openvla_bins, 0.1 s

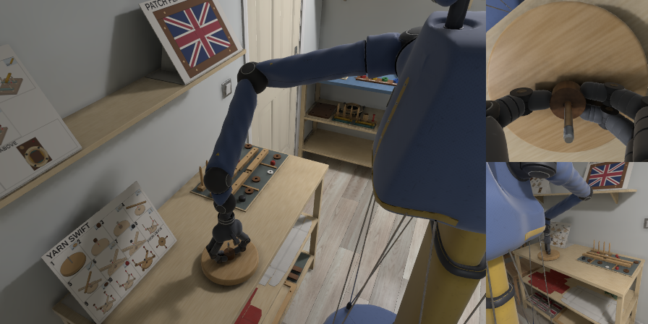R -50 352 1362, 4 82 57, -91 26 -31, 31, tips 0 -28 159, 15 25 160, -15 26 160. Base. Camera 1112, -4 -82 -58

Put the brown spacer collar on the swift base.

128 128 128 128 128 128 57 128 127 128 128 129 128 128 129 128 128 128 128
